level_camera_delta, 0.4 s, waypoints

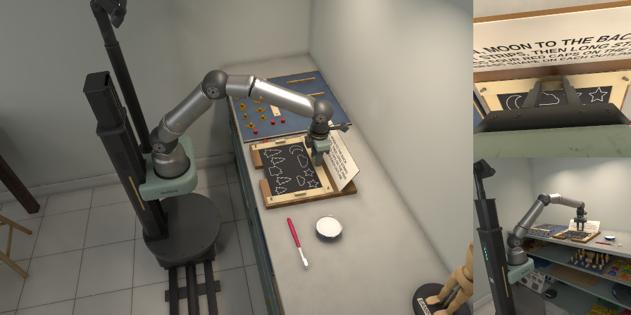R 223 966 930, 0 100 0, 16 0 -99, 39. Base. Camera 1010, -6 71 70, 100 8 0

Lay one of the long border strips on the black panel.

R500502500500500500523 B500500500
